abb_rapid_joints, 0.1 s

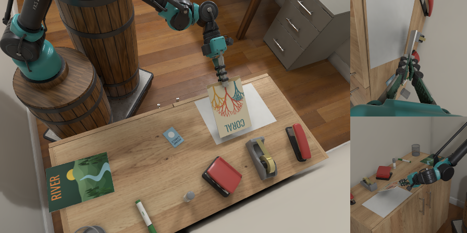R joints -115 37 122 -57 73 169, 69 751 134, 60 60 -52, 37 37 85, 2. Camera 604 706 782, -44 -10 -89, -37 92 9
MoveAbsJ [-114.9,36.6,121.9,-56.9,73.0,168.9], vmax, fine, tool0;
g_MoveTo 2.0;

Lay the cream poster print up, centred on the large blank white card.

MoveAbsJ [-115.5,41.4,118.7,-56.4,73.4,169.5], vmax, fine, tool0;
g_MoveTo 0.0;
